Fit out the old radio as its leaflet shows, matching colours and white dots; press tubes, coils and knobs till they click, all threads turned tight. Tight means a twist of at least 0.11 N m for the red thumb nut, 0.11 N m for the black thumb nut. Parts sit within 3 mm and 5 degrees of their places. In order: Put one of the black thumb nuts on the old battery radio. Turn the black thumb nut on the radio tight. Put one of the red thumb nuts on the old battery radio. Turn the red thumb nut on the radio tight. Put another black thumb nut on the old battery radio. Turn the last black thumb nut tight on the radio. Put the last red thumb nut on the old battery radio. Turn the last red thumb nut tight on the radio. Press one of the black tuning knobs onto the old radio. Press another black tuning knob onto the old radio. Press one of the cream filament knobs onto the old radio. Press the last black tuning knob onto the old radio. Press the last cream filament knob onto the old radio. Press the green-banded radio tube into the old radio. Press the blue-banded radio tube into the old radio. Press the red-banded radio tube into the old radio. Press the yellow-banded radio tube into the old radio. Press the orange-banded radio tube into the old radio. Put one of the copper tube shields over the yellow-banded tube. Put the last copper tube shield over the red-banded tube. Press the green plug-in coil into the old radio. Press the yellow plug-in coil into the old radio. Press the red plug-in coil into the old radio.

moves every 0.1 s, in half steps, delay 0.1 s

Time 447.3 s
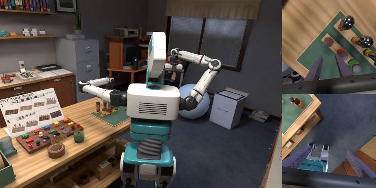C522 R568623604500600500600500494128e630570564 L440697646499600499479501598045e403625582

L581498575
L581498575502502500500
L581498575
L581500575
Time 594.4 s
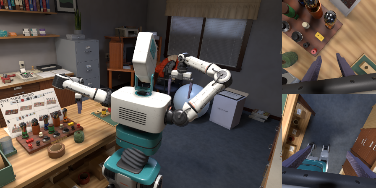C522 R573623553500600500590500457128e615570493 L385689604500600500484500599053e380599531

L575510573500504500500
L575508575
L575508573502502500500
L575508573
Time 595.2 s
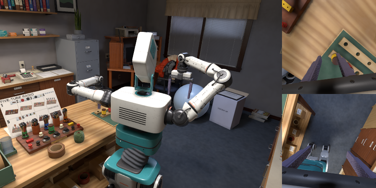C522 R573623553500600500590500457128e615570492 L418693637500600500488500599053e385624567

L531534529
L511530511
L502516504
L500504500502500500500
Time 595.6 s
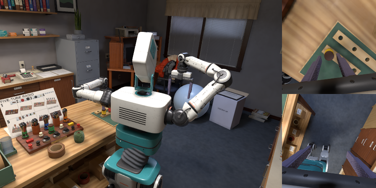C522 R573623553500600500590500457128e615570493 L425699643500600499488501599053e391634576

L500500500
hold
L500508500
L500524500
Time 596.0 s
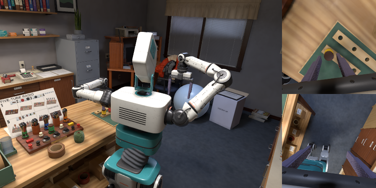C522 R573623553500600500590500457128e615570493 L425699643500600500488500599053e391634576

L500536498
L500540500
L500536500
L502528500
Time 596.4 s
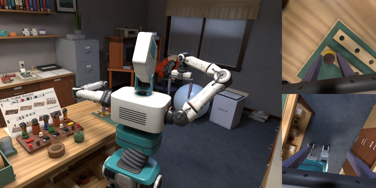C522 R573623553500600500590500457128e615570493 L425707643500600500488500599053e391635575

L502518500
L500508500
hold
hold
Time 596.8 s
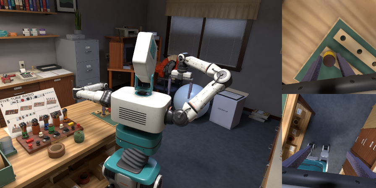C522 R573623553500600500590500457128e615570493 L425710643500600500488500599053e392636576

L500500500500500500460
L500500500500500500460
L500500500500500500460
hold
L500500500500500500460
L500500500500500500490
L500500500500500500490
L500500500500500500490
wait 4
Le498488500
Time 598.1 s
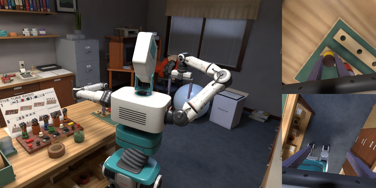C522 R573623553500600500590500457128e615570493 L425710643500600500488500599036e392636576

hold
Le500486504
hold
Le498482502
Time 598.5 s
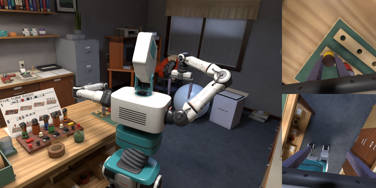C522 R573623553500600500590500457128e615570493 L425710643500600500489500599036e392634576

L500500500
Le498484502
hold
Le500488502
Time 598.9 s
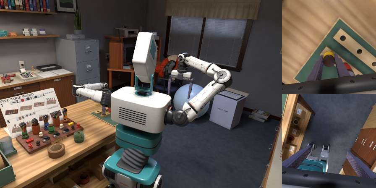C522 R573623553500600500590500457128e615570493 L425710643500600500488500599036e392630577

hold
Re502500500 Le500484502
hold
Re500502500 Le500486502
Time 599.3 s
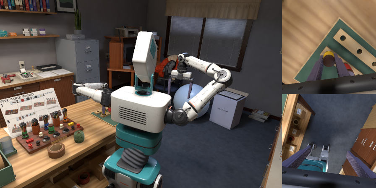C522 R573623553500600500590500457128e615570493 L425710643500600500489500599036e392628577

hold
hold
hold
hold
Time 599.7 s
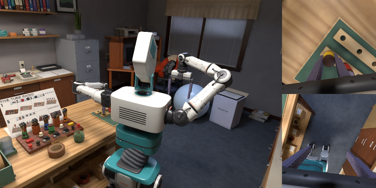C522 R573623553500600500590500457128e615570493 L425710643500600500488500599036e392626577

L500478500
L500454500
L498442498
L493442495
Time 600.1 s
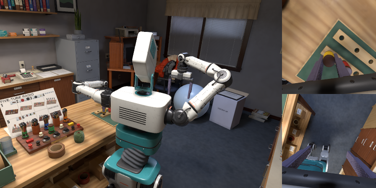C522 R573623553500600500590500457128e615570493 L425704643500600500489500599036e391625577

L478446482
L460454463
L439474445
L426492435
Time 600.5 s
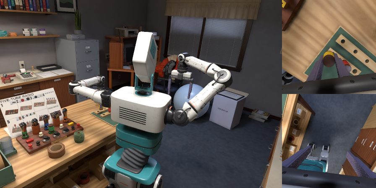C522 R573623553500600500590500457128e615570493 L418693637500600501489499599036e387624571

L419502431
L419504429e470510414
L419502429e476514416
L421502429e482516417
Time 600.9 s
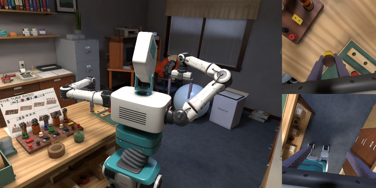C522 R573623553500600500590500457128e615570493 L400693622500600500489500599036e379626552

L421502429
L419504429
L419502429
L419502431e501506428
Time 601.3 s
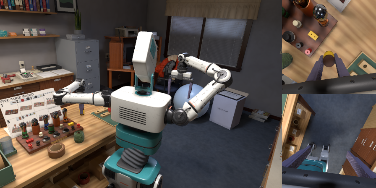C522 R573623553500600500590500457128e615570493 L383693606500600500489500599036e376628533

L422506433e504506437
L430512438e507506443
L454524458
L478534480
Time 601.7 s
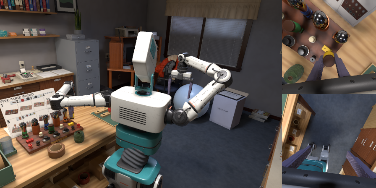C522 R573623553500600500590500457128e615570493 L367695592500600500488500599036e377630518

L491524495
hold
hold
hold
L502508500
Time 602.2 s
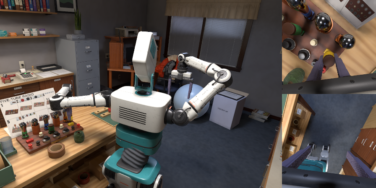C522 R573623553500600500590500457128e615570493 L365699590500600500489500599036e377630516

L502516500
L500518500
L500514502
L500512502
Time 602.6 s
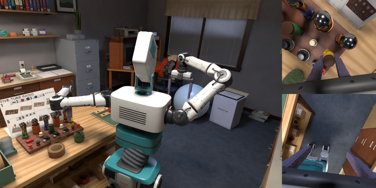C522 R573623553500600500590500457128e615570493 L365702590500600500488500599036e377630516

L500510500
L500506500
hold
hold
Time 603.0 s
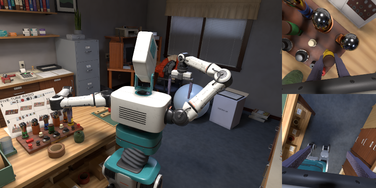C522 R573623553500600500590500457128e615570493 L365704591500600500489500599036e377630517

L500508500
L500518500e502510496
L500522500
L500530500
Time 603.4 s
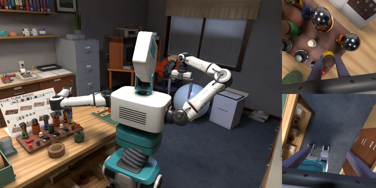C522 R573623553500600500590500457128e615570493 L365705591500600500488500599036e377631517

L500532500
hold
L500520500
L500512500
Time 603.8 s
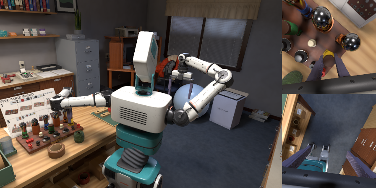C522 R574623552499600500590501457128e615570493 L365706591500600500488500599036e377631517

L500510500
hold
L500510500
hold
L500508500
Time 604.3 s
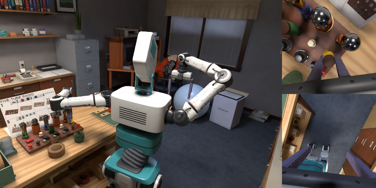C522 R573623553500600500590500457128e615570493 L365706591500600500488500599036e377631517

L500502500
L500494500
hold
L500492500
hold
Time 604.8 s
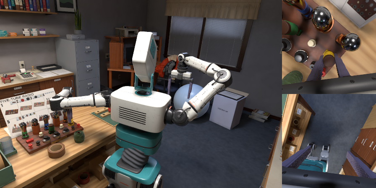C522 R573623553500600500590500457128e615570493 L365706591500600500488500599036e377631516

hold
L500492500500500500517
hold
hold
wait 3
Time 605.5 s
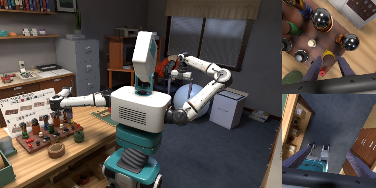C522 R573623553500600500590500457128e615570493 L365704591500600500488500599053e377630516

L502488500
L502460500e500498498
L504436504e498494504
L513422511500496500500e497488512
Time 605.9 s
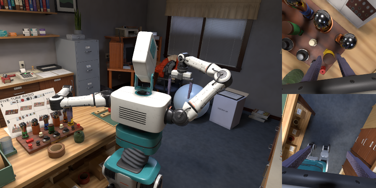C522 R573623553500600500590500457128e615570493 L365700591500600500488500599053e377630516

L531430529500492500500e495486531
L553456551500488500500e493490553
L570482566498484500500e494496567
L579498573500480500500e497494577
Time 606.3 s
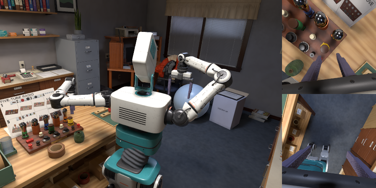C522 R573623553500600500590500457128e615570493 L372686597500600501483499599053e376628522

L579508575500480500500e501492576
L579512573500480498500e505494580
L579510575502480498500e514496585
L579510575502482500500e516494585
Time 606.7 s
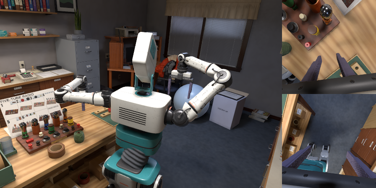C522 R573623553500600500590500457128e615570493 L390687613500600500468500595053e376626540

L579508575502482500500e524492586
L579510573500480500500
L579510575502480500500
L579510575502482500500
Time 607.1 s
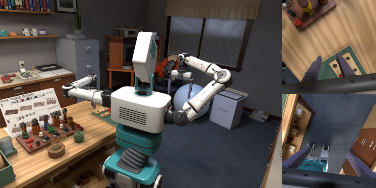C522 R573623553500600500590500457128e615570493 L407689630500600499454500589053e382625560

L579508575502482500500
L579510573502480500500
L577512573502480500500
Re500500500 L573512570502482500500e567496570
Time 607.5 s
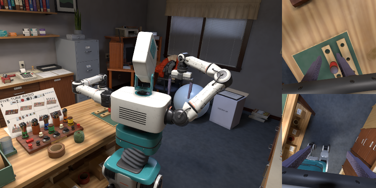C522 R573623553500600500590500457128e615570493 L425692646500600499441500581053e393624579

L557522553502488500500e553498551
L531534531502494500500
L511534511502496500500
L502518504
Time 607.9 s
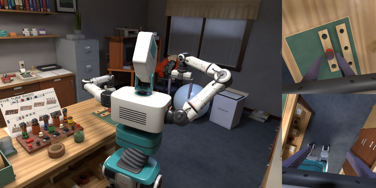C522 R573623553500600500590500457128e615570493 L437697658500600499434500575053e405625591

hold
hold
hold
L498514500
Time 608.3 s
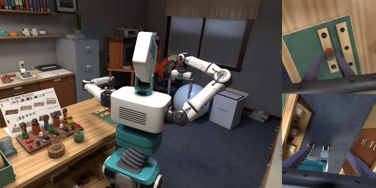C522 R573623553500600500590500457128e615570493 L438699658500600500433500574053e405625591

L498530500
L498540500
L500540500
L500534500
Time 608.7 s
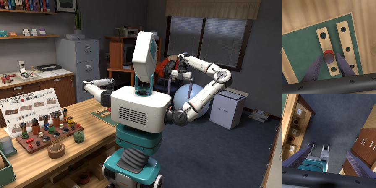C522 R573623553500600500590500457128e615570493 L437706658500600500433500574053e406627591

L502524500
L502512500
L500504500
hold
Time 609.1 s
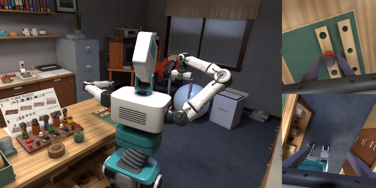C522 R573623553500600500590500457128e615570493 L437710658500600500433500574053e406629591

hold
L500498500500500500460
L500498500500500500460
L500500500500500500460
L500500500500500500460
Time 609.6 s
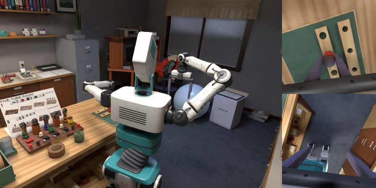C522 R573623553500600500590500457128e615570493 L437710658500600500433500574037e406629591

hold
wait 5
L500472500
L500444500
L500424500
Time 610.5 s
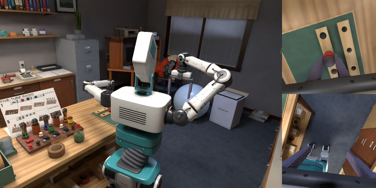C522 R573623553500600500590500457128e615570493 L437706658500600501433499574036e406628591

L500416500
L500412500
L496412496
L485414489
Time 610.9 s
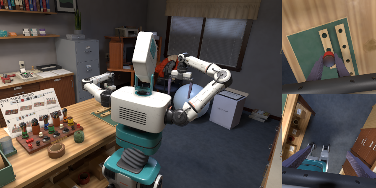C522 R573623553500600500590500457128e615570493 L437687658500600501433500574036e405624590

L470418481
L449436469
L428458454
L415478446
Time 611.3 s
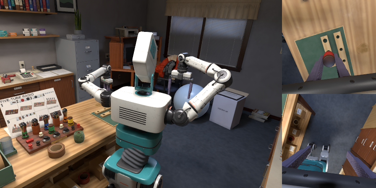C522 R573623553500600500590500457128e615570493 L429671653500600501433499574036e400620586

L408494442
L408500442
L408502442
L408502442
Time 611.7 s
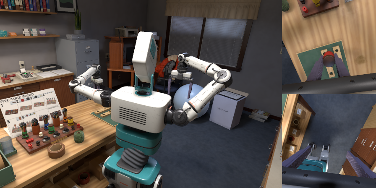C522 R573623553500600500590500457128e615570493 L408670640500600501433499574036e388622572

L410502442
Re500500500 L410500440e474520438
L412500438e478526440
L416502435e480518438
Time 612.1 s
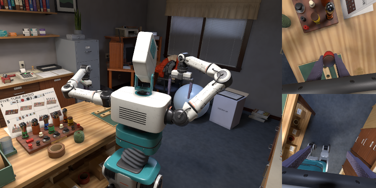C522 R573623553500600500590500457128e615570493 L388670627500600501433500574036e381626557

L415504431498500500500e482500431
L417502427e483484425
Re498500500 L421500425e487470425
Re498500500 L423500425e493462422
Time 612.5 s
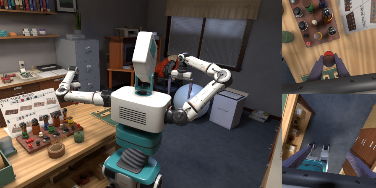C522 R573623553500600500590500457128e615570493 L370671611501600500433500574036e377626542

L427500422e499454424
L428500420e503462427
L430498418
L434500414
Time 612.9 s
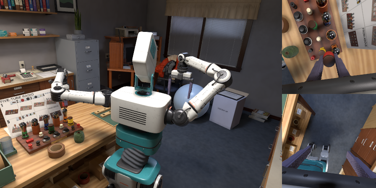C522 R573623553500600500590500457128e615570493 L353670594500600500433500574036e376618525

L438502411
L441502409e511504445
L443502409e512504451
L443500407e514502453
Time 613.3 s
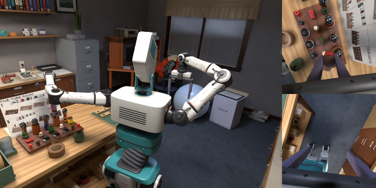C522 R573623553500600500590500457128e615570493 L340671574501600501433500574036e378617512

L445500405e512500459
L447502406e513498465
L447502406e511498471
L447502406e512500475
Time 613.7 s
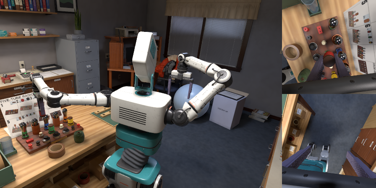C522 R573623553500600500590500457128e615570493 L327671553501600501433500574036e381617503

L450510410e507502483
L454528420e503510490
L462546433e499520494
L474560454
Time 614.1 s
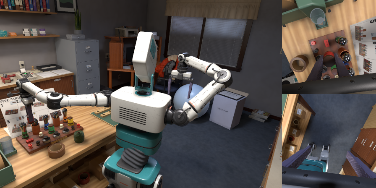C522 R573623553500600500590500457128e615570493 L317676534501600501433500574036e382618499

L484570475
L493572491
L498570496
L500560500
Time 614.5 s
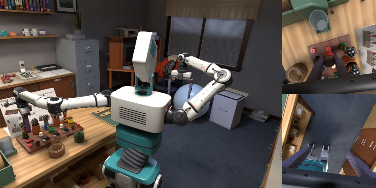C522 R573623553500600500590500457128e615570493 L314691529500600500433500574036e382625499

L500548500
L500526500
L500508500
hold
